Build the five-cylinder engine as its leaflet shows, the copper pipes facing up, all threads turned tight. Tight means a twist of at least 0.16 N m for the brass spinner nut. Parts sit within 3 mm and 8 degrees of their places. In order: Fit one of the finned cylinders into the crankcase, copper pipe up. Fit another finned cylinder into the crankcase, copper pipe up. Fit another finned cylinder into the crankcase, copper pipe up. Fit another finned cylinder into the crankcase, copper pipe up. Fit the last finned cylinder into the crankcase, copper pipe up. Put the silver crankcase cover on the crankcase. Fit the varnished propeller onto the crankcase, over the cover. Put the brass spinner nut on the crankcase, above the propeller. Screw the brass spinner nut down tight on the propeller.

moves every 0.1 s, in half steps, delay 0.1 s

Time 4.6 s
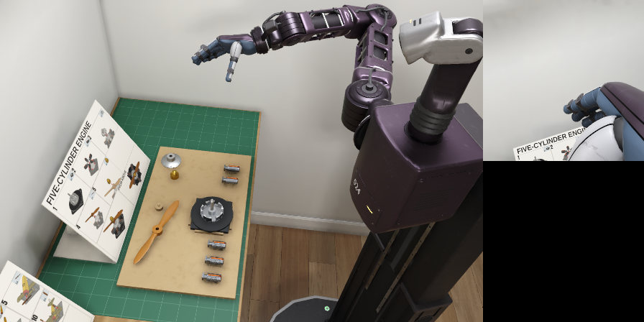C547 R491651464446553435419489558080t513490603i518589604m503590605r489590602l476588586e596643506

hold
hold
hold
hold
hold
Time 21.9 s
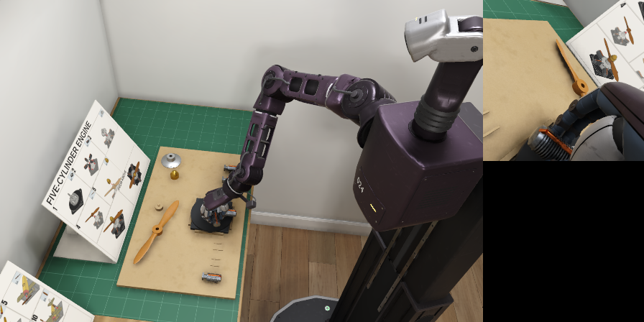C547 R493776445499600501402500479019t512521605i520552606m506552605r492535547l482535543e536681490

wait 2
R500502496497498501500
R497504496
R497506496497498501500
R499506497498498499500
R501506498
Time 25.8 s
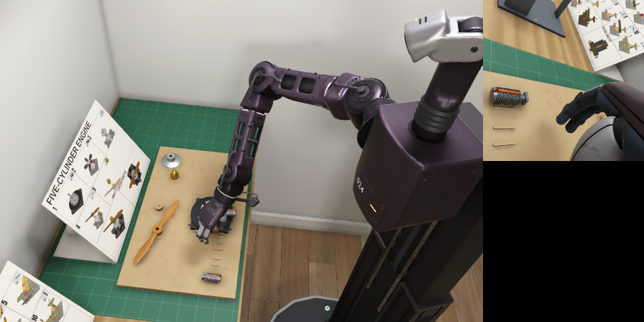C547 R493769421500600499439500421050t512508605i520571605m505571605r492534555l482533550e524676482

R501528423500428500500
R501530428502434501500
R501534432502444501500
R502536446502462501500
R504536463500480500500
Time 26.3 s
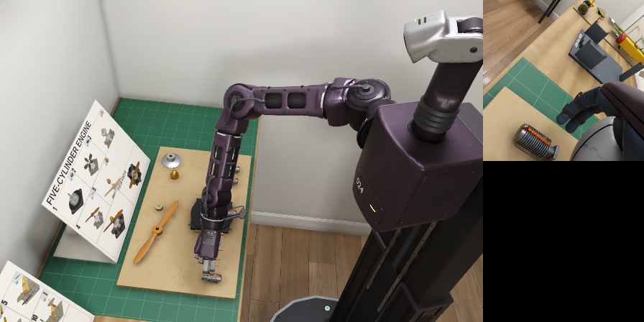C547 R493777404500600500487500401050t512508605i520571605m505571605r492534555l482533550e510678460

R504526480500492500500
R503514490
R502506496
hold
hold
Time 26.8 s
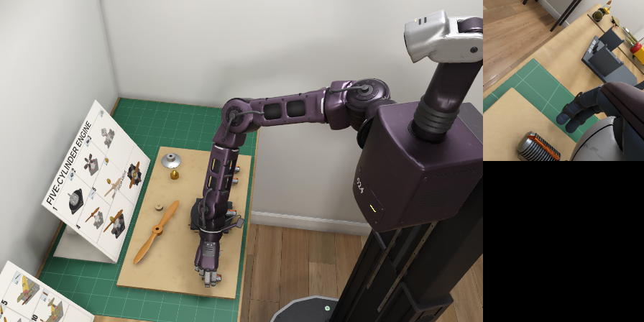C547 R493781402500600500490500400050t512508605i520571605m505571605r492534555l482533550e510681456

hold
R503506499t500505500i500495500m500495500
R503514499
R503522499i500495500m500495500
R503524499t500504500i500495500m500495500
R504520497t500504500i500495500m500495500
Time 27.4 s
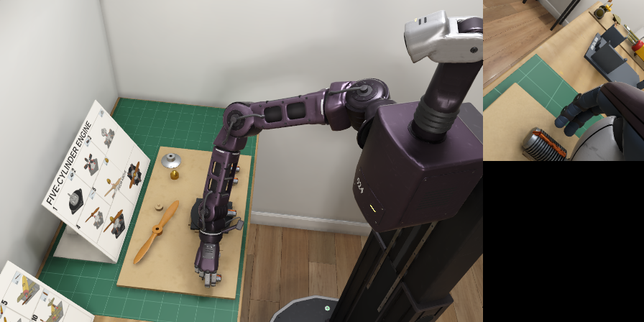C547 R493785402500600500490500400040t513513605i520565605m505565605r492534555l482533550e511685455

R502514496t500504500i500495500m500495500
Rt500504500i500495500m500495500
Rt500504500i500495500m500495500
Rt500504500i500495500m500495500
R500500500t500505500i500495500m500495500
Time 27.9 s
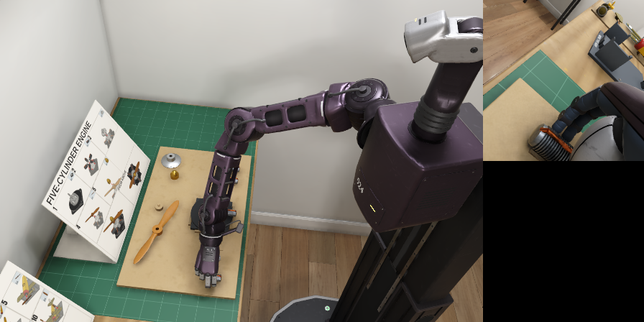C547 R493787402500600500490500400026t513519605i520557605m505557605r492534555l482533550e512687454

Rt500505500i500495500m500495500
Rt500505500i500495500m500494500
Rt500504499i500498499m500498499
R503498499t501510497i499496498m500496497r500500498l500500498
R502494501t501517495i499493497m499493496
R501486503500502500500t501517495r500500497
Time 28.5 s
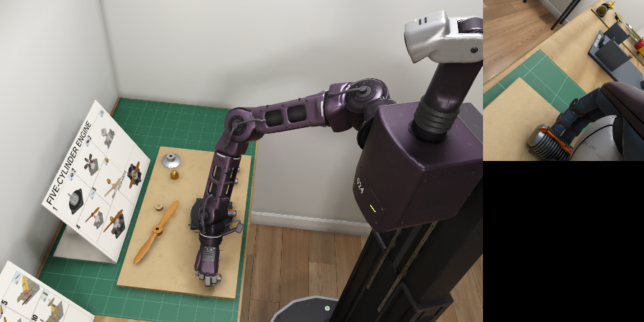C547 R493787402500600500490500400020t513522604i520554605m506554605r492534554l482533549e512686454

R498474512500512500500i499492498m499492497l501500498
R497464523500524500500m500492497r500500498
R492458536500544500500r500500498l501500498
R489458546500564500500r500500498l500500498
R488460551500580500500e552500585
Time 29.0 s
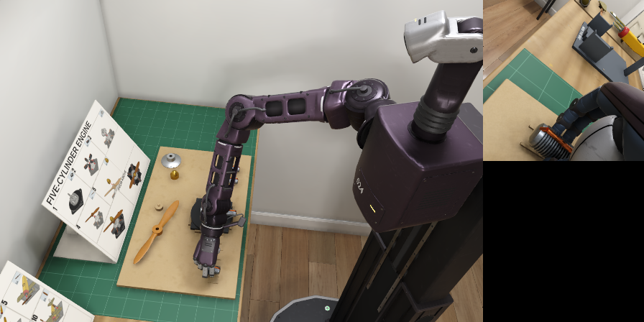C547 R492779408500600500468500405019t513522604i520554605m505554605r492534551l483533546e515681467

R487464552500586500500r500500498l500500498e557510574
R487468552499588502500e556514560
R486472554500590500500
R485476553502592501500r499501499l500501499
R485478553502592501500
